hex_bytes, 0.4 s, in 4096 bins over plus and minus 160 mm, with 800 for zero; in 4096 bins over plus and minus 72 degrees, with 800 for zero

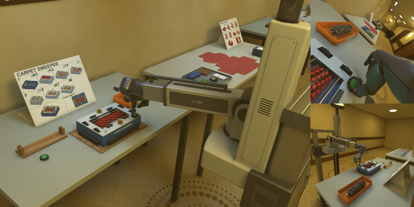R -30 817 1425, 4 100 6, 55 -7 83, 24, tips 16 18 106, 16 78 105, 6 36 87, -9 32 78, -18 32 70. Base. Camera 912, 4 48 88, 100 -8 0

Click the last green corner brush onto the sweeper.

8606C87E57FF80A770C04800800800800800800800800800800800800800800800800800800
